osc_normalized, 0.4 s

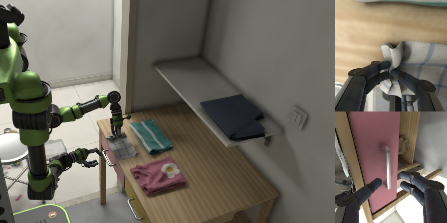R 419 72 690, 82 12 -56, -55 -8 -83, 34, tips 0 -26 146, 12 25 147, -12 25 147. L 557 140 766, 0 6 -100, 0 -100 -6, 0, tips 0 7 141, 12 -9 144, -12 -8 144. Base. Camera -46 -1356 2104, 43 69 -58, 88 -46 10

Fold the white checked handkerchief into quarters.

[0.000, 0.000, 0.000, 0.000, 0.000, 0.000, 0.46, 0.000, 0.000, 0.000, 0.000, 0.000, 0.000, 0.000, 0.000, 0.000, -0.002, -0.006, 0.022, 0.034, 0.005, 0.000, 1.00, 0.000, 0.000, 0.000, 0.000, 0.006, -0.006, 0.000, 0.000, 0.000, 0.000, 0.000, 0.000]
